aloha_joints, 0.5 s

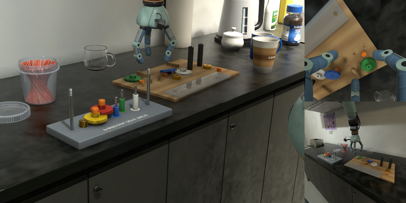R joints -18 32 99 -8 41 -9, 483 144 102, 4 -4 -100, 85 53 1, 72, tips 0 -44 147, 38 22 147, -38 22 147. Torso joints 274. Base. Camera -505 1048 447, 69 -64 -34, -67 -74 3
[-0.306, 0.550, 1.732, -0.145, 0.712, -0.150, 0.51, 0.000, -0.044, 0.147, 0.038, 0.022, 0.147, -0.038, 0.022, 0.147, 0.274, 0.000, 0.000, 0.000]

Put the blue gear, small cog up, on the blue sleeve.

[-0.266, 0.577, 1.699, -0.178, 0.741, 0.199, 0.51, 0.000, -0.044, 0.147, 0.038, 0.022, 0.147, -0.039, 0.022, 0.147, 0.274, 0.000, 0.000, 0.000]
